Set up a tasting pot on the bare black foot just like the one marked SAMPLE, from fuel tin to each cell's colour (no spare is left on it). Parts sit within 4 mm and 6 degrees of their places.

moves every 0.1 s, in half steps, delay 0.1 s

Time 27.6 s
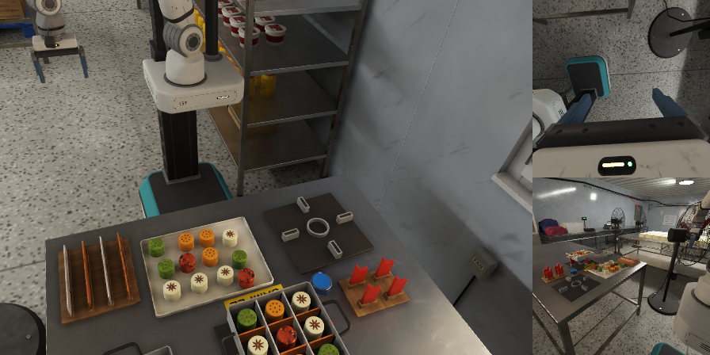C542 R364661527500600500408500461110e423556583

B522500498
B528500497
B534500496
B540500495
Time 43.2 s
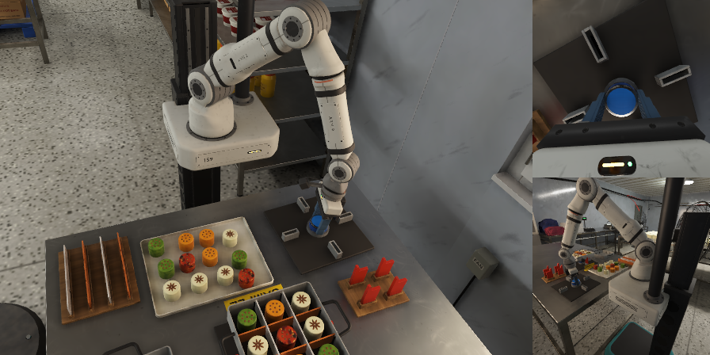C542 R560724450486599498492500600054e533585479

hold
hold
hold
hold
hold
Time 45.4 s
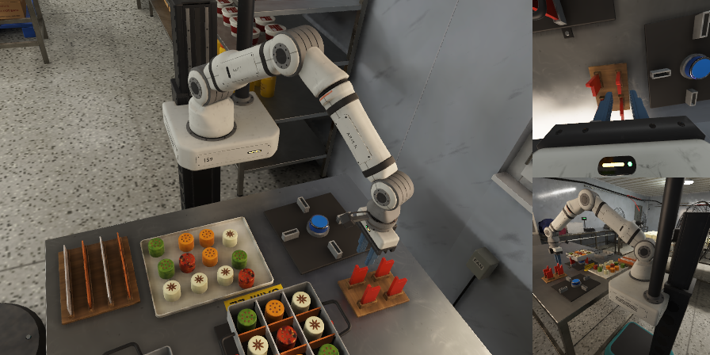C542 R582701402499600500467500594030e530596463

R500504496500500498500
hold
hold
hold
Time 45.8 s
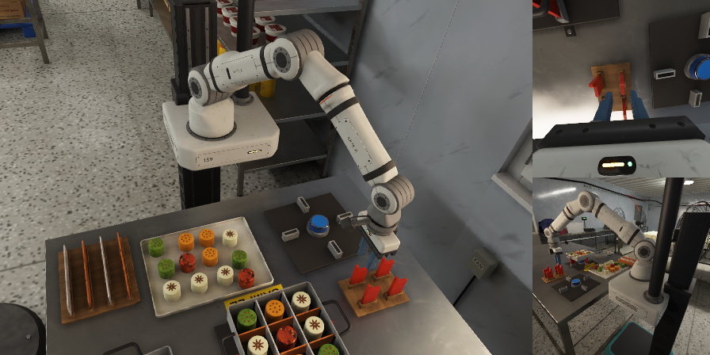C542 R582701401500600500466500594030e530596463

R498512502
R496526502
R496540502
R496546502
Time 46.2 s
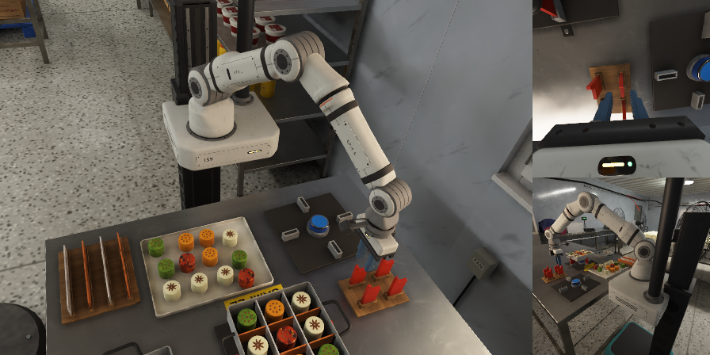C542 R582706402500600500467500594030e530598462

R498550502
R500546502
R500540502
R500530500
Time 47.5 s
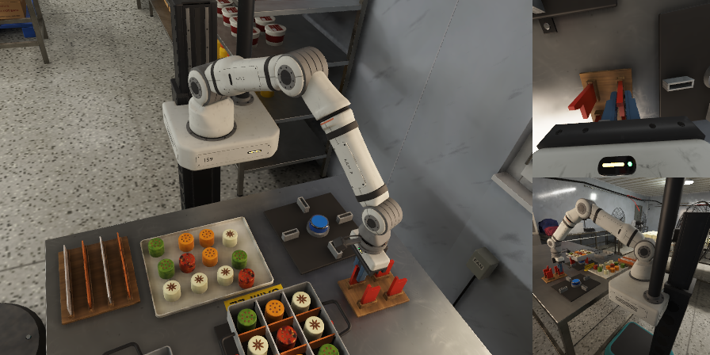C542 R582719402500600500467500594008e533605459

hold
hold
R500486500
R498470502
R488454510500498500500
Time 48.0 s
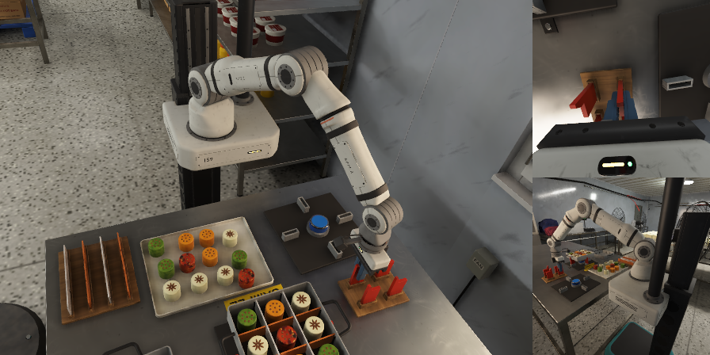C542 R582716402500600500467500594008e532603459

R475446521
R450454542500496500500
R427474563
R415488576500496502500
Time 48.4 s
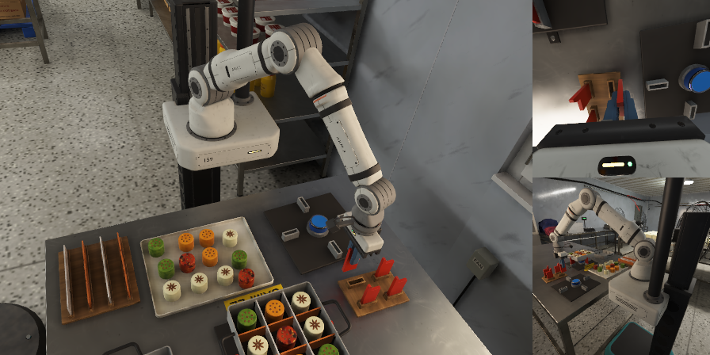C542 R571707411500600500464500593008e525589466

R413496578500494502500
R411498578500494500500
R411498578502496500500
R417500571502496502500
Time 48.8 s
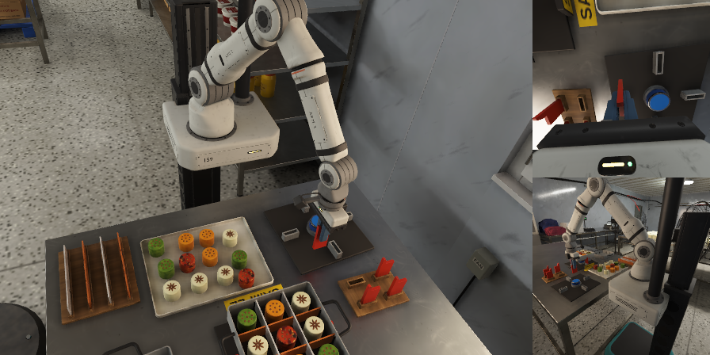C542 R553707428501600500461500592008e516576475

R427502563500496502500
R444506548
R461510536500498500500
R479512519
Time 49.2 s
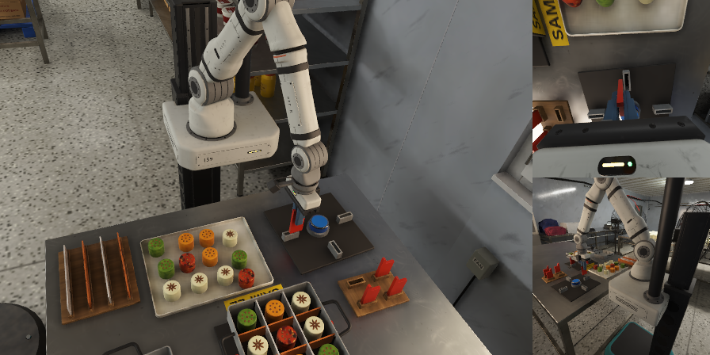C542 R540708439500600499459501591008e510571479

R490510508
hold
hold
hold
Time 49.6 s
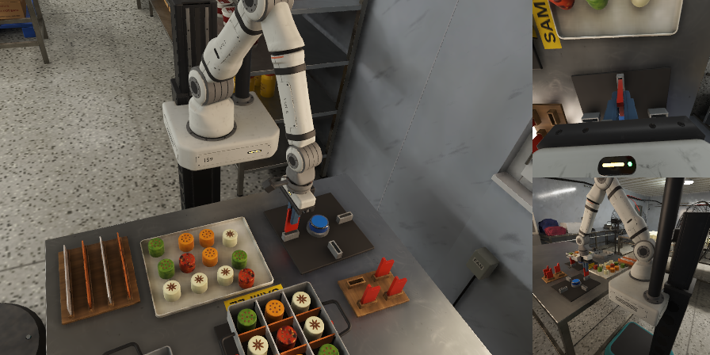C542 R539710440500600500458500591008e510571479

R502504500502498500500
R504510500
R502514498
R500514500
R500518500
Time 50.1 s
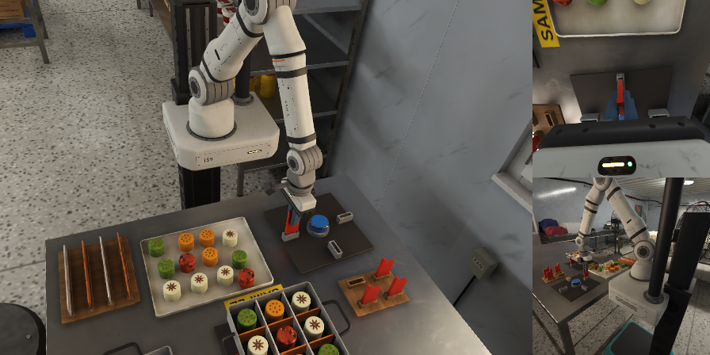C542 R540712440500600501458499591008e512573477

R500524500
R500524500
R500522500
R500512500
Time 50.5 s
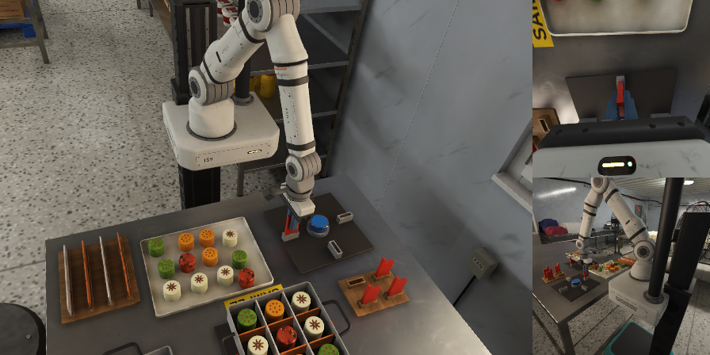C542 R540717440500600501458499591008e514576474

hold
hold
R500500500500500500518
hold
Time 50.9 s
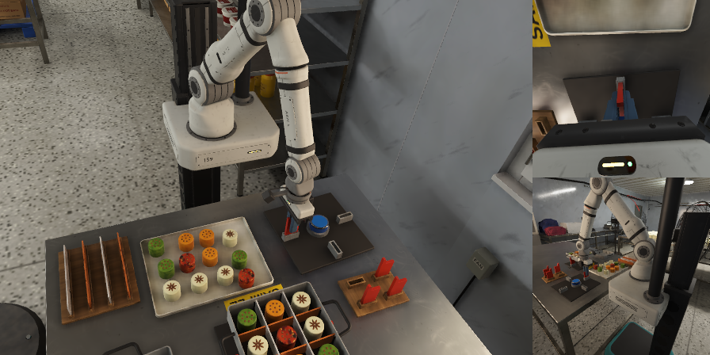C542 R540718440500600501458499591008e515576473

hold
hold
hold
hold
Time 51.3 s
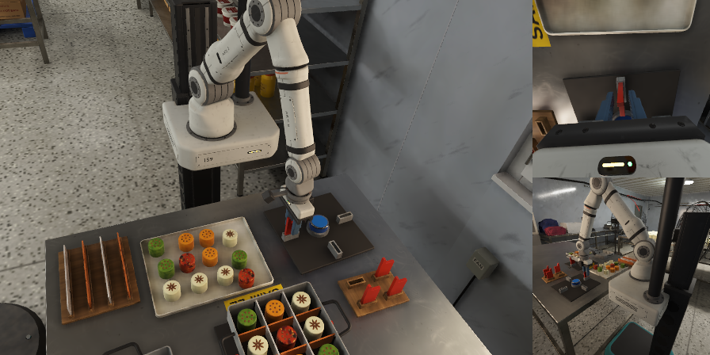C542 R540718440500600501458499591026e515576473

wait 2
R500484500
R500464500
R498440502
R502424498
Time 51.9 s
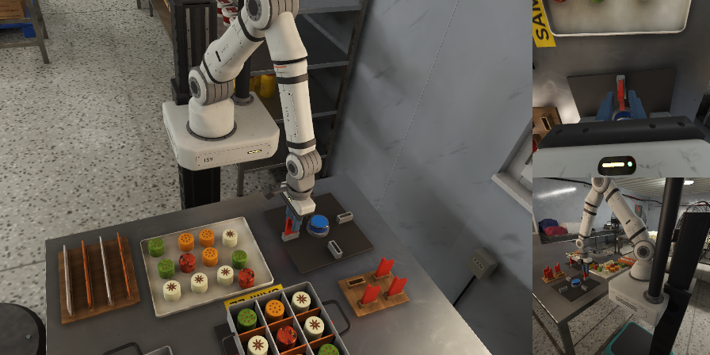C542 R540711440500600501458500591026e511572478

R523422475
R548432448500504502500
R571458425
R582480413500504500504
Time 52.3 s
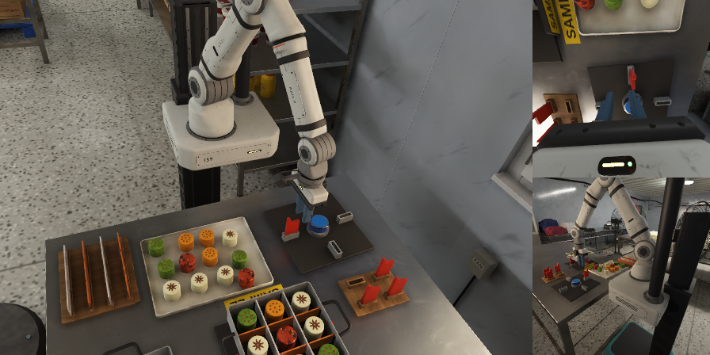C542 R549697430499600500459499591026e510570480

R588494404500506500500
R590500404
R590502404500504498500
R588500406498504498500
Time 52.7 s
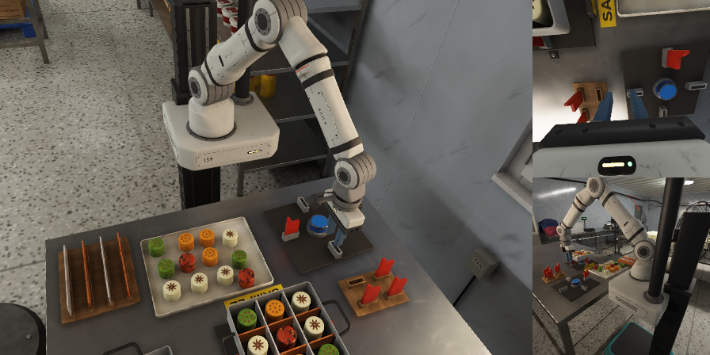C542 R568697409499600501462499593030e521584468

R584502408498504500500
R581506417498504500500
R563516433500504498500
R542522454
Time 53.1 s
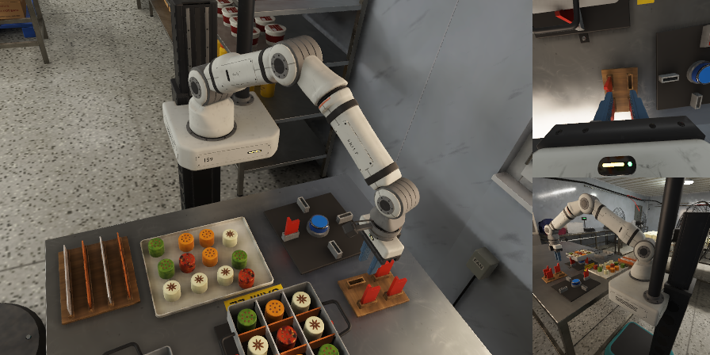C542 R584698391499600501465499594030e530603458

R521520475498502498500
R510516490
R502508498
hold
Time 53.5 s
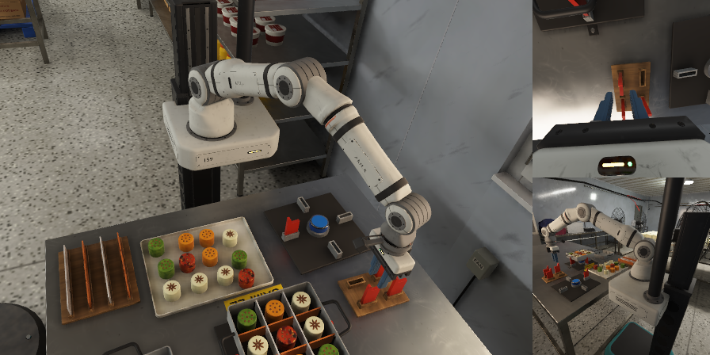C542 R587702388499600500466499594030e533610455

hold
hold
hold
R500512500
R500526500
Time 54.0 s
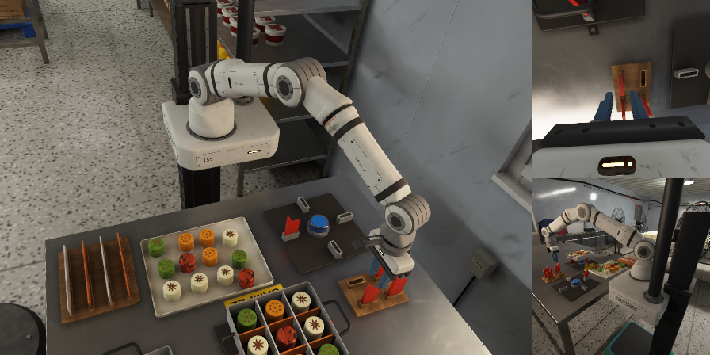C542 R587702387500600500466500594030e533610455

R500538500
R498544502
R498548502
R500546500500502500500
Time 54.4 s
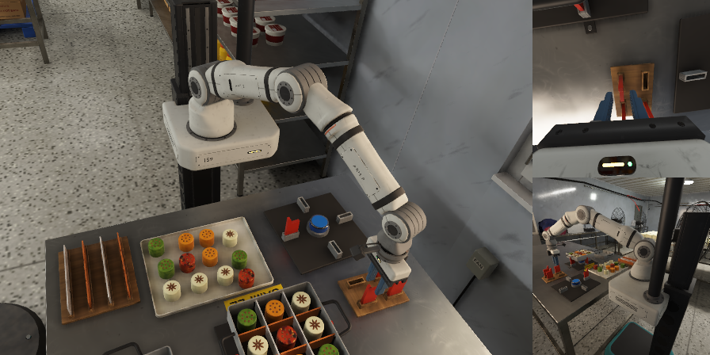C542 R586710388500600500466500594030e534614454

R502538500
R500530500
R500516500
hold
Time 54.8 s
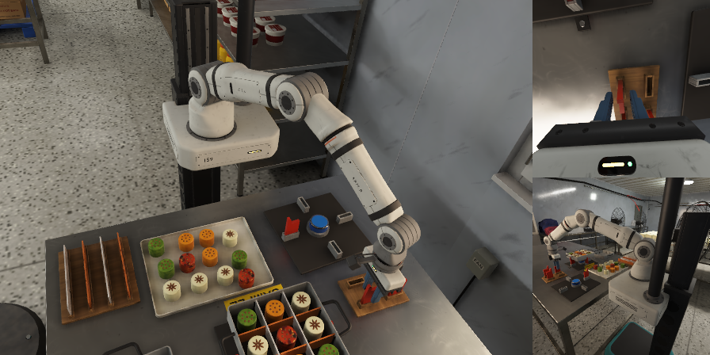C542 R587718388500600500467499594030e535618452

hold
R498498502500500500470
hold
hold
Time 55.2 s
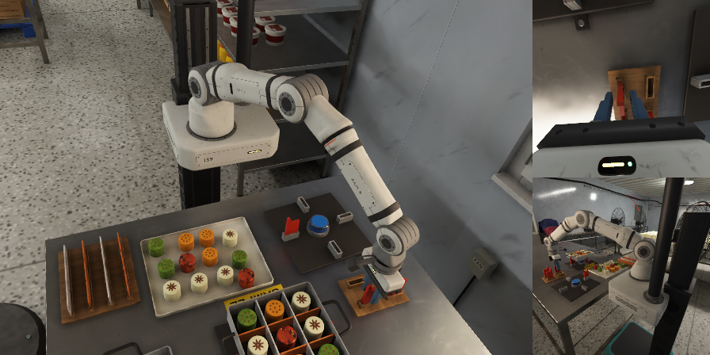C542 R587718388500600500467500594030e535618452

hold
hold
hold
hold
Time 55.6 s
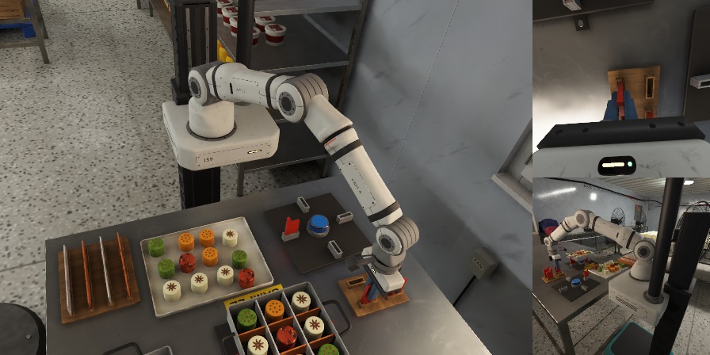C542 R586718388500600500467500594008e535618452

hold
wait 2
R500484500
R500470502500496500500
R496456510500478500500
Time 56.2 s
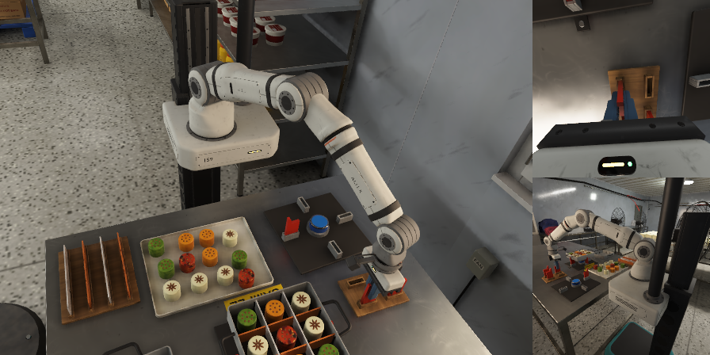C542 R587716388500600500466499594008e534616453

R491452522500460500500
R484460541500446500500
R478476553500438500500
R476490559500434500500
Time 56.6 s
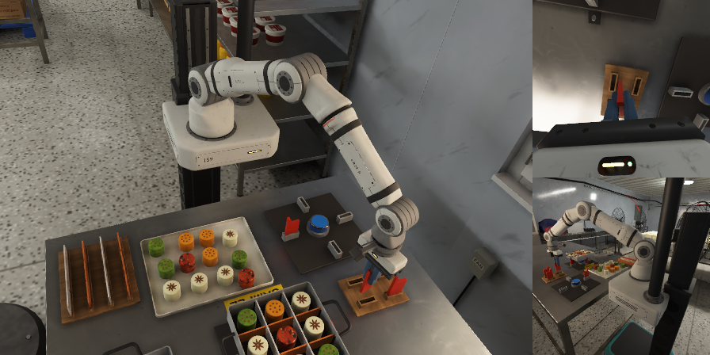C542 R583708396500600500434500575008e532604458

R476496559500436500500
R476498559502436500500
R474496559502434502500
R474498559500434502500
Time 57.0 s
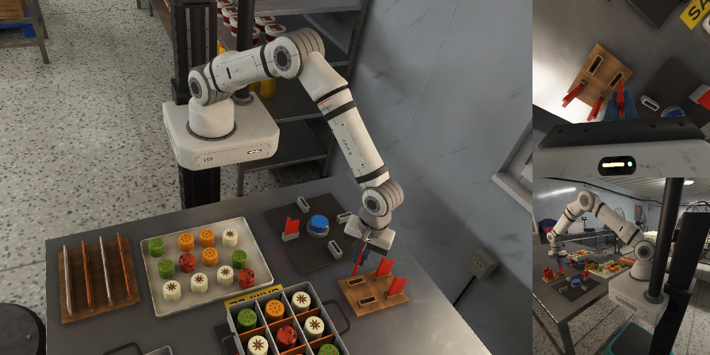C542 R579708408500600500406500534008e529594465

R476498559500436500500
R476498561500436500500
R476500559500436500500
R476504553500440500500
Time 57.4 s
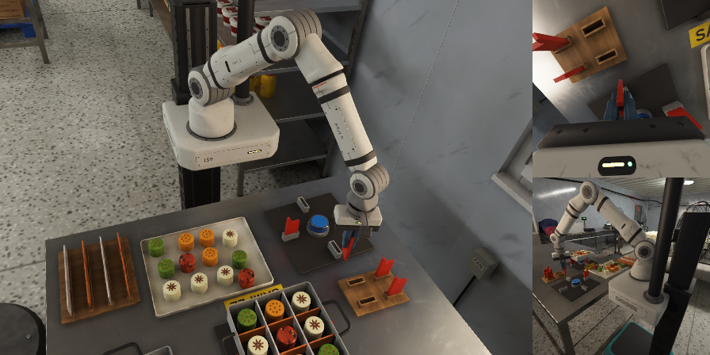C542 R574708421500600500401500486008e527586471

R480506545502448500500
R487508531502464502500
R495506514500480500500
R498504504
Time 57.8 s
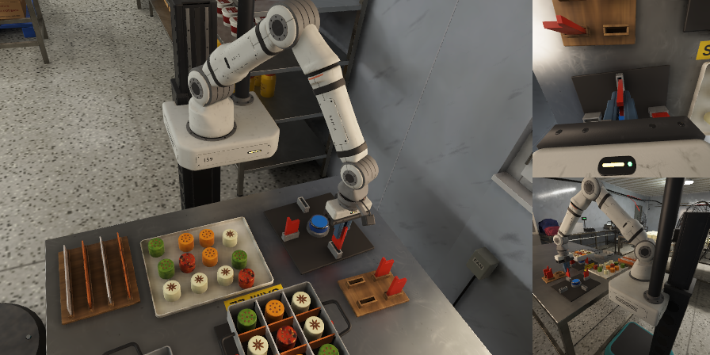C542 R571710428500600500409500459008e526583474

hold
hold
hold
R502504500
R504510500498500502500
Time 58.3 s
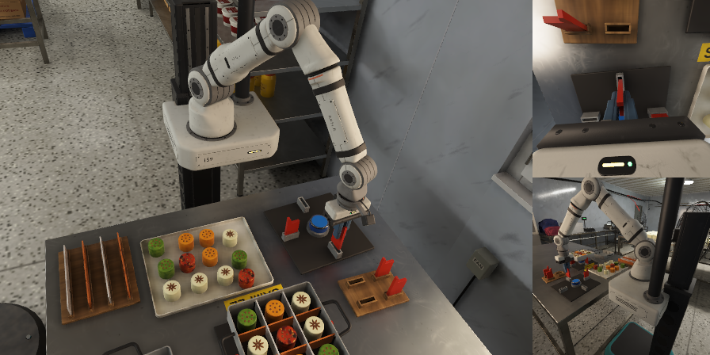C542 R571710428500600500409500458008e526583474

R504512500
R502514500
R498518500
R498524500
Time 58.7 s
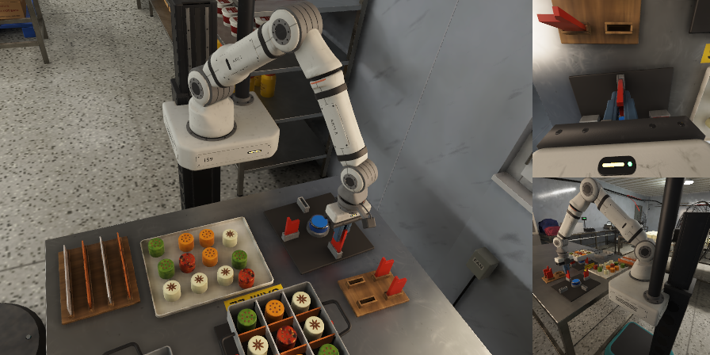C542 R571714428499600499409499458008e528586473

R500524500
R500520500
R500512500
hold
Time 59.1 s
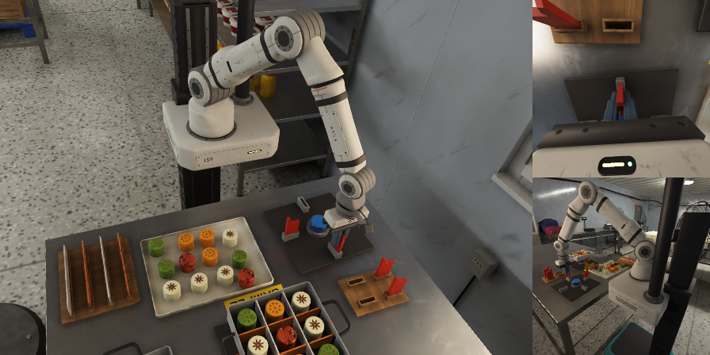C542 R571718428499600500409499458008e530588471

hold
R500502500500500498518
hold
R500502500500500500500
hold
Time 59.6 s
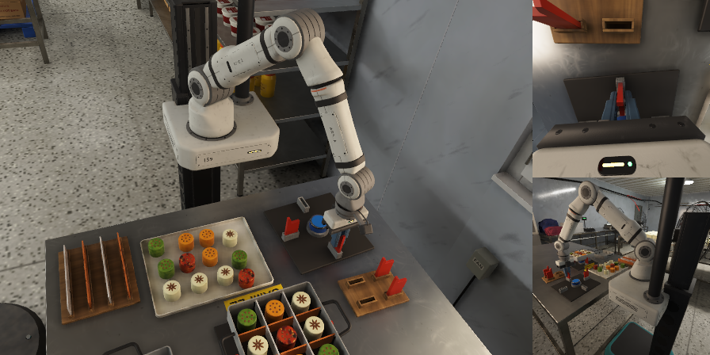C542 R571718428500600500409500458021e530588471

hold
hold
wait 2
R500484500
R500466500
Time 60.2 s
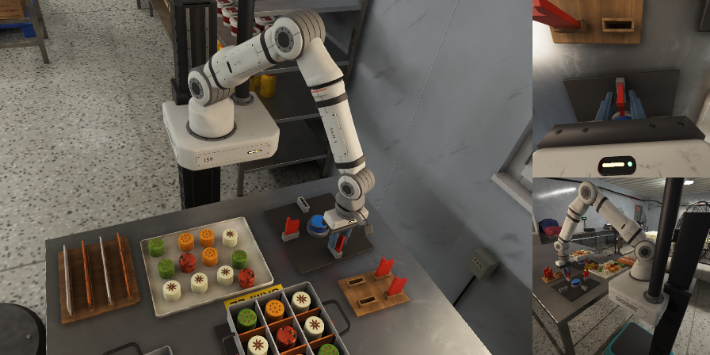C542 R571718428500600500409500458026e529588471

R500444502
R500432500500504500500
R510434492500522500500
R521446479500542500500
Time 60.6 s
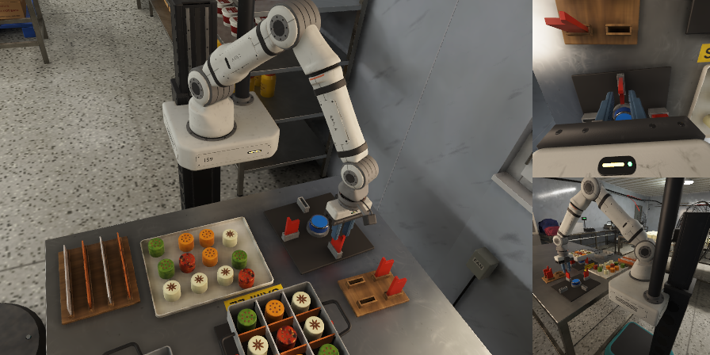C542 R572706428500600499408500461026e525581476

R535464467500556500500
R544482456500562500504
R550492452500564500500
R552498452500564500500
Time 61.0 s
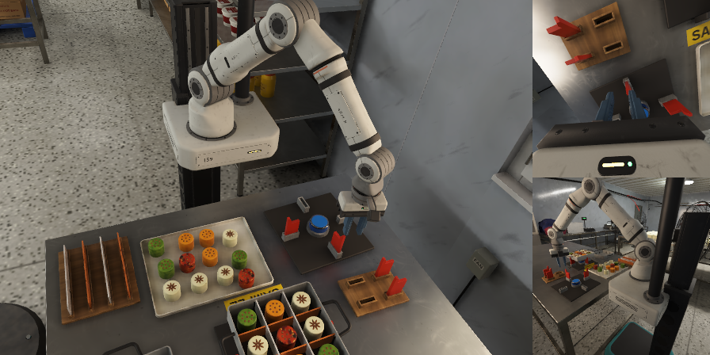C542 R579699420499600499400499503026e528586473

R552500452500566500500
R550500452500566498500
R550500452500564498500
R550500452500564500500
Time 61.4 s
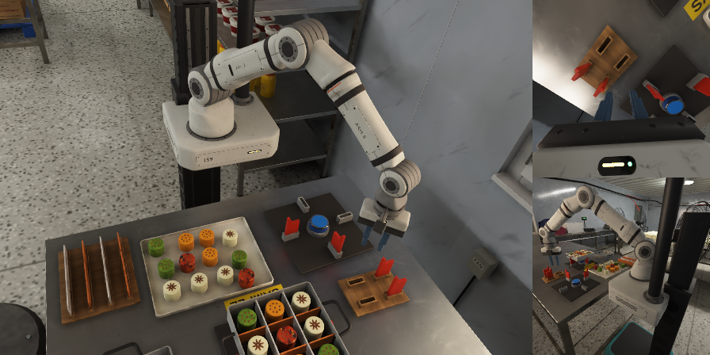C542 R590699409499600500413499550030e534597466

R552500452500566500500
R550502454500564498500
R544506458498558498500
R537510464498550500500
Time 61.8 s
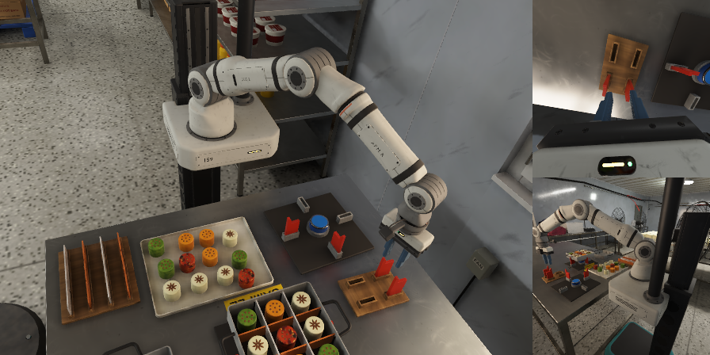C542 R601699399499600501446499584030e540612460

R525510479500534500500
R512510490500518498500
hold
R500500500498502500500
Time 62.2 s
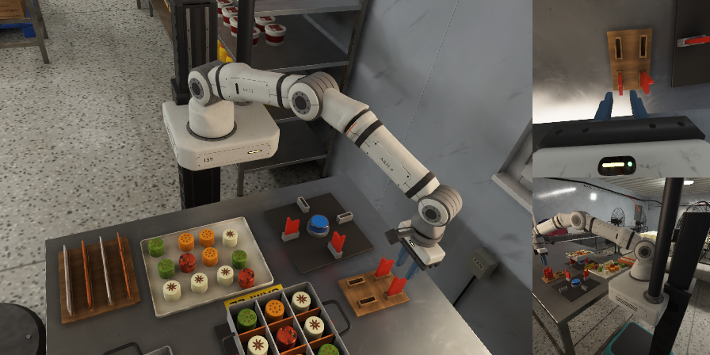C542 R606702394500600500466499594030e542620458

hold
R500500500500500500500
hold
hold
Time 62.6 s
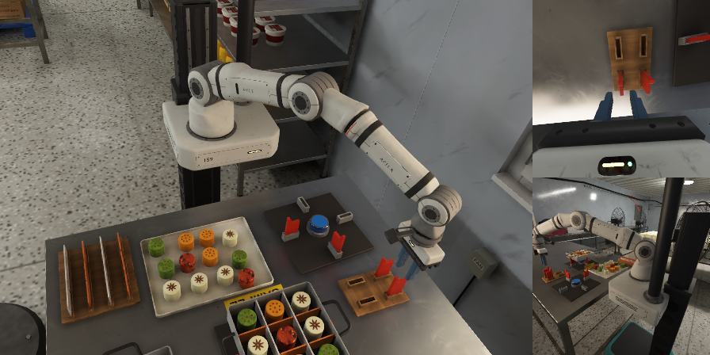C542 R606702394499600500467500594030e542620458

R500512500
R498524500500500498500
R498538500
R498544498
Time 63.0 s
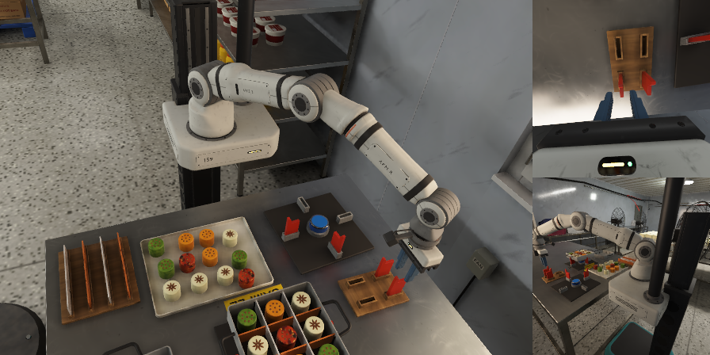C542 R605705394500600500466500594030e543621458

R500548500
R500546500
R500540502
R500530500
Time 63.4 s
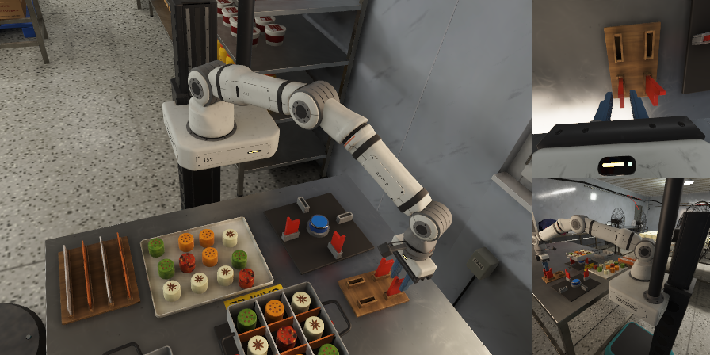C542 R605715394500600500466500594030e544626457

R500516500
hold
hold
R500498500500500500470
hold
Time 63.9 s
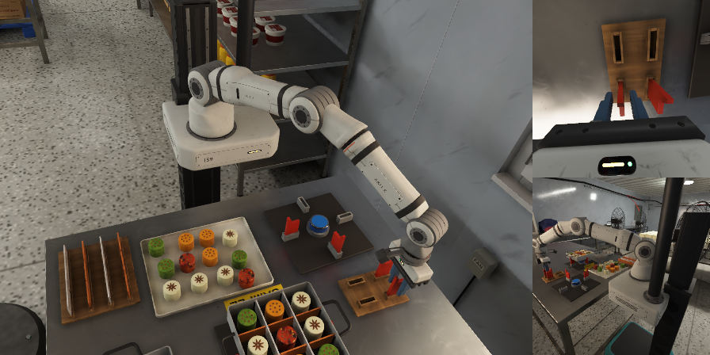C542 R605718394500600500466500594030e544628457

hold
hold
hold
hold
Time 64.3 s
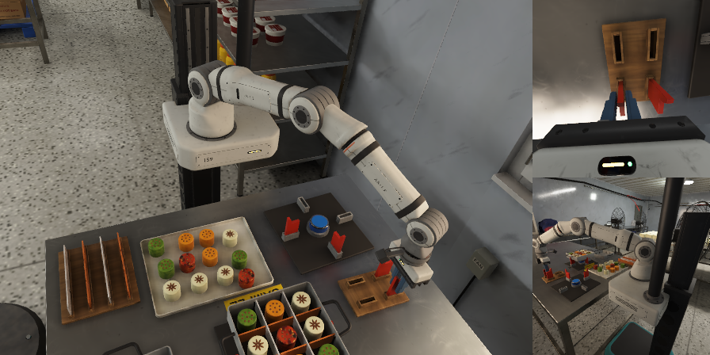C542 R605718394500600500466500594008e544628456

hold
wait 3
R500484500
R500466500500498500500
R498446502500480500500
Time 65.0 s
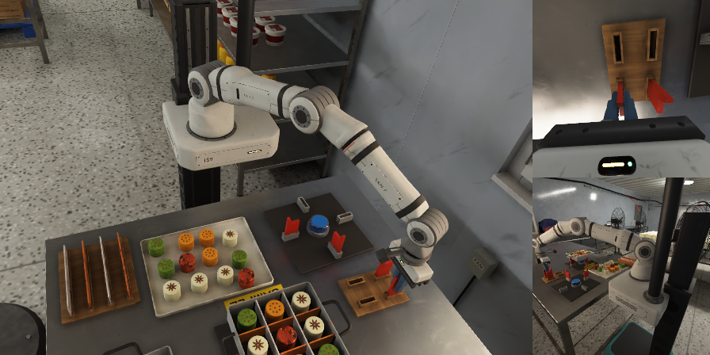C542 R605716394500600500466500594008e544626457

R496436504500458500500
R496428510500442500500
R495428516500436500500
R491432526500434500500
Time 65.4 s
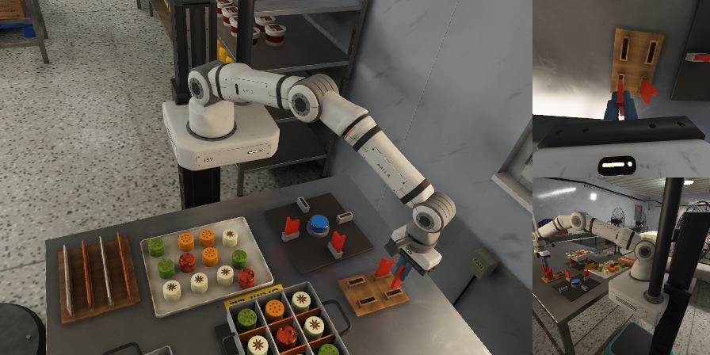C542 R605703396500600500437500578008e541616459

R487438535500434500500
R484446545500434500500
R480454553500434502500
R478464559500434502500
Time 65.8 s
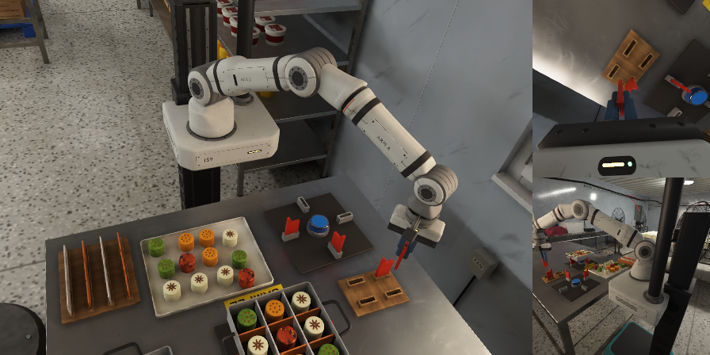C542 R602691404500600500408500538008e538601466

R477472563500434500500
R477480565500434500500
R477486567500434500500
R475492567500434502500
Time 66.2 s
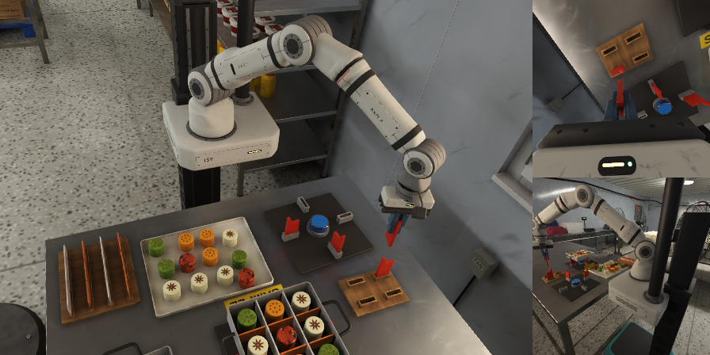C542 R597685417500600500401500489008e533588475

R475496567500434502500
R475498567500434500500
R475500567502434500500
R475504567502434500500
